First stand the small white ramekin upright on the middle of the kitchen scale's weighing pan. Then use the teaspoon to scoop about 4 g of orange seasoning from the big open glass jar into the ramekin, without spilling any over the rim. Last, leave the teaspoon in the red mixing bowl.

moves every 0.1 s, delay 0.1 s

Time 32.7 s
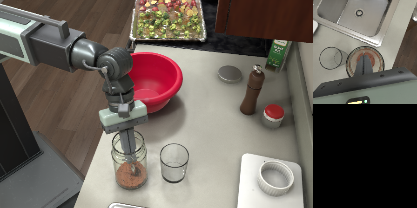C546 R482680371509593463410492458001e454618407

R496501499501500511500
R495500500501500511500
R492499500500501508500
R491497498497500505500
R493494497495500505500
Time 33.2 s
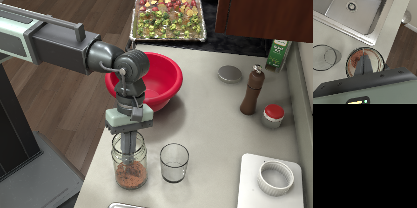C546 R479681371491593465413475458001e462618406

R496492498494500506500
R500492498494499506500
R502492499495499506500
R502494499496500505500
R502496499498500503500
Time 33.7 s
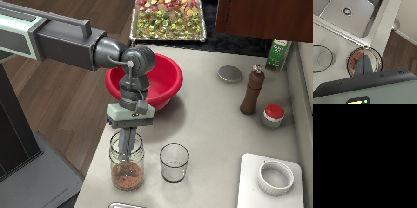C546 R478677370482588455416462460001e467618410

R501498500
hold
hold
hold
hold
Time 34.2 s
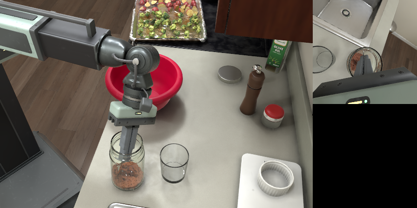C546 R478676370481587454417461460001e468618410

hold
hold
hold
hold
hold
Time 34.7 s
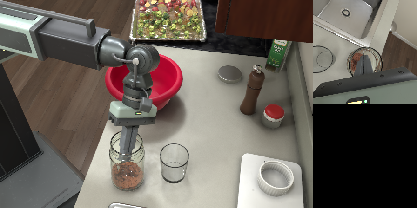C546 R478676370481587454417461460001e468618410

hold
hold
hold
hold
hold
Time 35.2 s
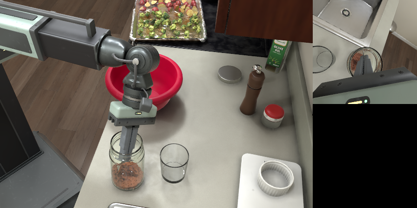C546 R478676370481587454417461460001e468618410

hold
hold
hold
hold
hold
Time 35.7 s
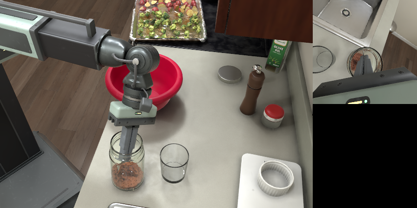C546 R478676370481587454417461460001e468618410

hold
hold
hold
hold
hold
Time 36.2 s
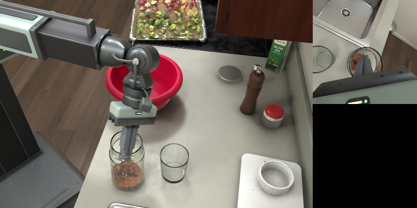C546 R478676370481587454417461460001e468618410

hold
hold
hold
hold
hold
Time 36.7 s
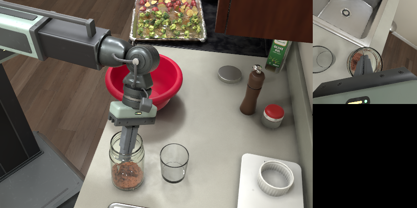C546 R478676370481587454417461460001e468618410

hold
hold
hold
hold
hold
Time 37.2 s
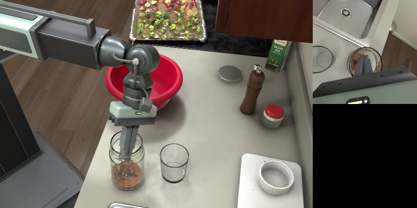C546 R478676370481587454417461460001e468618410

hold
hold
hold
hold
hold
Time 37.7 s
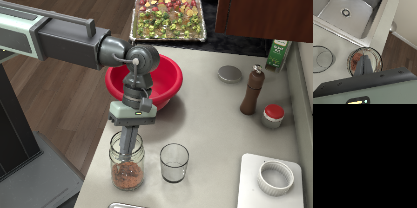C546 R478676370481587454417461460001e468618410

hold
hold
hold
hold
hold
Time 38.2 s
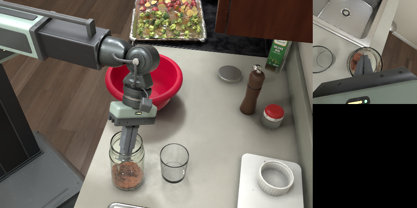C546 R478676370481587454417461460001e468618410

hold
hold
hold
hold
hold
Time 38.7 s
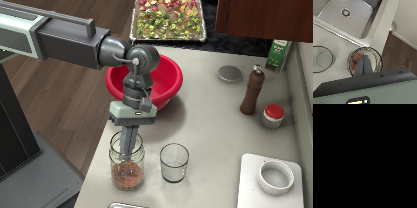C546 R478676370481587454417461460001e468618410

hold
hold
hold
hold
hold
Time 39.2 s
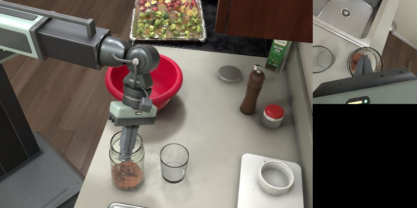C546 R478676370481587454417461460001e468618410

hold
hold
hold
hold
hold
